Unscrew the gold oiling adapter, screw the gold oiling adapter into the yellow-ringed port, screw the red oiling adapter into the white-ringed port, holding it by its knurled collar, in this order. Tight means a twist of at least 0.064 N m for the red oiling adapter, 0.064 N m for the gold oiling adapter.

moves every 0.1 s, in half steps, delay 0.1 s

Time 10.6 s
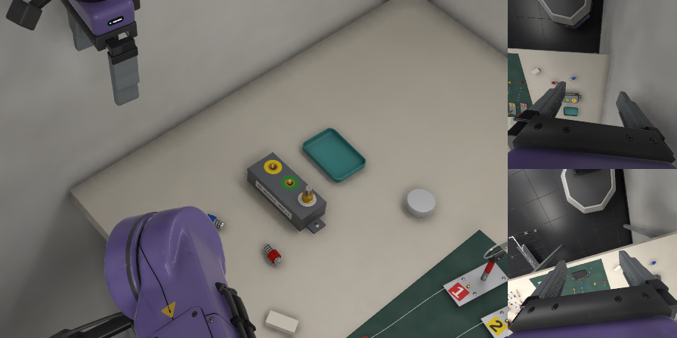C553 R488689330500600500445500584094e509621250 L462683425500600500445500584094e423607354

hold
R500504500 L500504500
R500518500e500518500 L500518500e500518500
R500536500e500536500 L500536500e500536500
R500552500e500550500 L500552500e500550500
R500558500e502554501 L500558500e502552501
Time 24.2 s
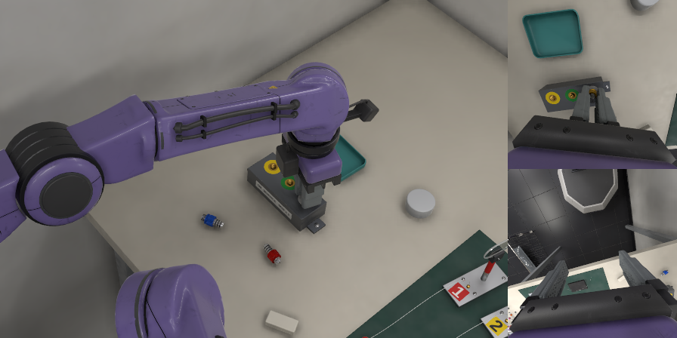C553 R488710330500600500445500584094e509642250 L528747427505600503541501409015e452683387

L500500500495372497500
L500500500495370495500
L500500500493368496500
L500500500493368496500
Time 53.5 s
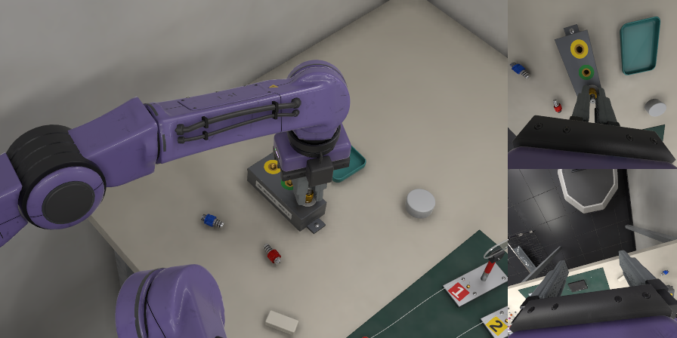C553 R488710330500600500445500584094e509643250 L528746427504600503593495536015e452683386

L502500499495368495500
L502500499495368495500
L502500499493368496500
L500500500493370496500
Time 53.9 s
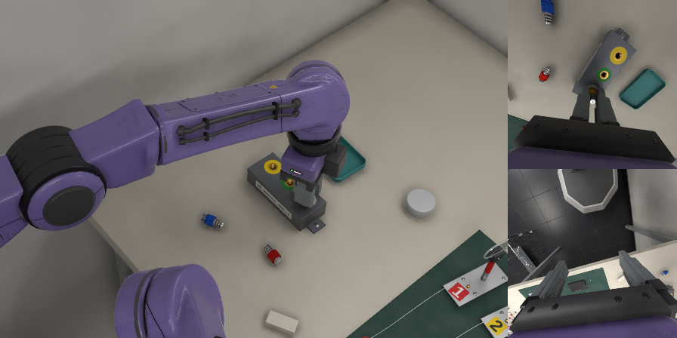C553 R488710330500600500445500584094e509643250 L528746427504600503536496593015e452683385

L500500500495370495500
L500500500495368497500
L500500500495368497500
L500500500493368496500
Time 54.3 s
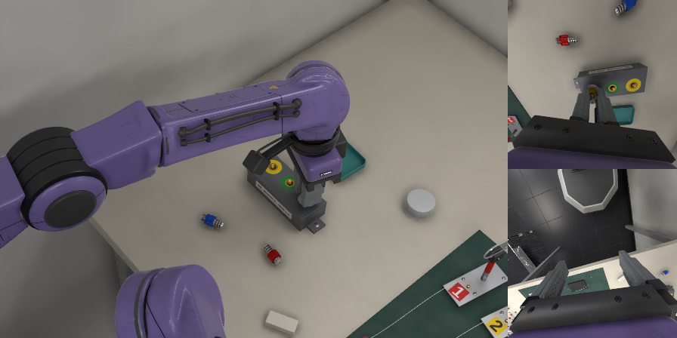C553 R488710330500600500445500584094e509643250 L528746427504600503455499589015e453682384

L500500500495370495500
L500500500493370496500
L500500500493370496500
L500500500493368496500
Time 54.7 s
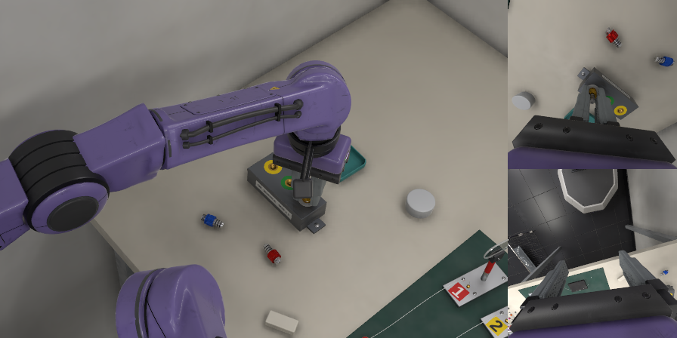C553 R488710330500600500445500584094e509643250 L528746427504600503404503527015e453683384

L500500500495368495500
L500500500495368495500
L500500500495368495500
L500500500495376495500
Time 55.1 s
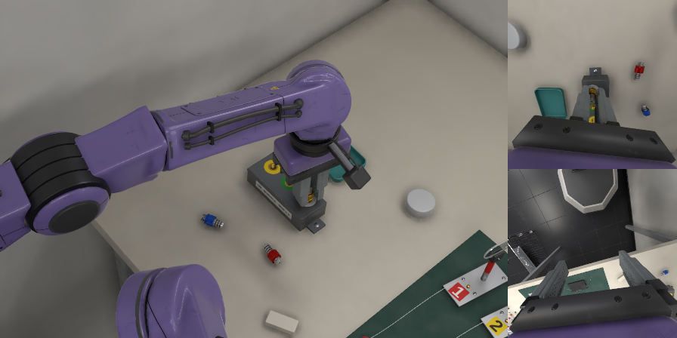C553 R488710330500600500445500584094e509643250 L528746427504600502416505446015e453683383

L500500500497416497500
L500500500499460498500
hold
L500500500500498500500
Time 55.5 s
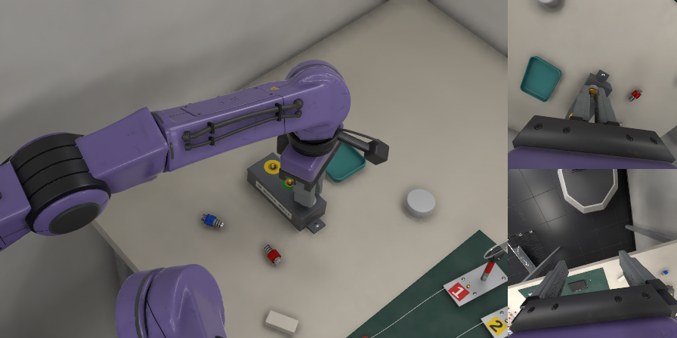C553 R488710330500600500445500584094e509643250 L528746427505600503450505413015e453682383

hold
hold
hold
L500500500500500500510
L500500500500500500507
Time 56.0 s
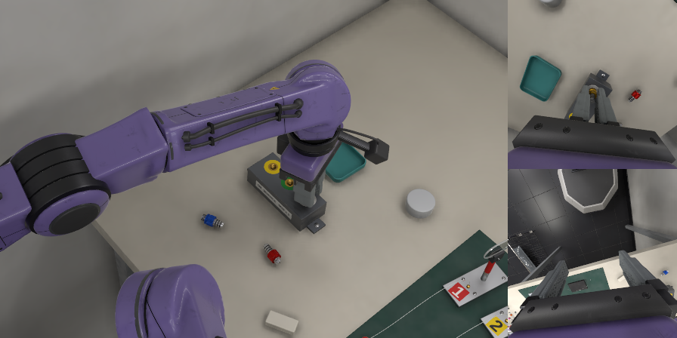C553 R488710330500600500445500584094e509643250 L528746427504600503451504413015e453683383

hold
hold
L500500500500508500500
L500500500502546501500
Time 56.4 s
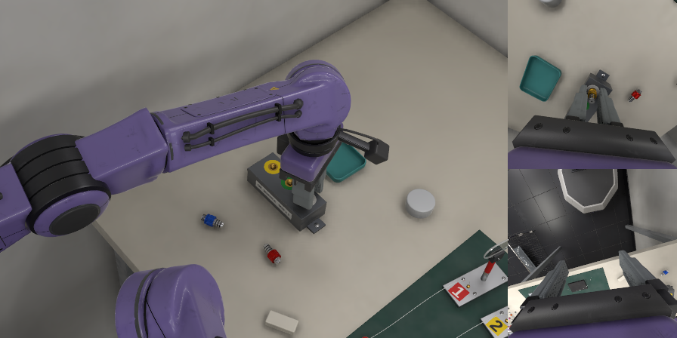C553 R488710330500600500445500584094e509643250 L528746427504600502451504413022e453683383

L500500500505590503500
L500498500507620502500
L500498500505630503500
L498498501505632503500
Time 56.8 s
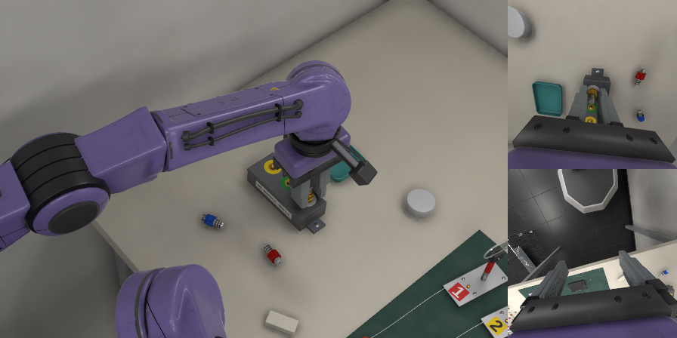C553 R488710330500600500445500584094e509643250 L528746427505600503412505453022e453683383

L500500500505632505500
L500500500507632502500
L500500500507630504500
L500500500505630503500e499498498
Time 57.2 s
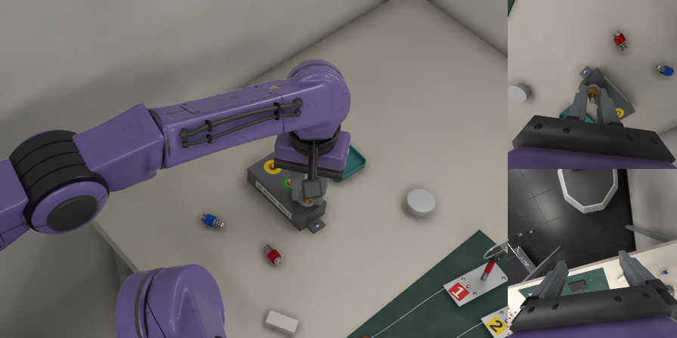C553 R488710330500600500445500584094e509643250 L528746427505600502406504534022e453683384

L500500500505632505500
L500500500505632505500
L499502498507632504500
L500500500507630502500
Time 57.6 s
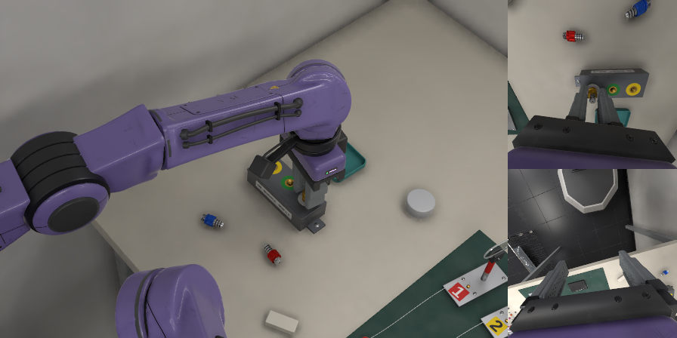C553 R488710330500600500445500584094e509642250 L528746427504600502462499593022e453684384

L500498500507630502500
L498500501505630503500
L500498500505632505500
L500500500505632505500
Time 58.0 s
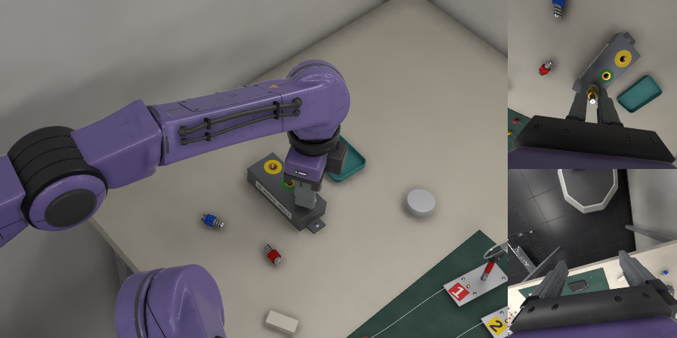C553 R488710330500600500445500584094e509642250 L528746427505600502543496590022e453682385

L499500498507632502500
L500500500507630502500
L500498500507630502500
L500500500507632504500
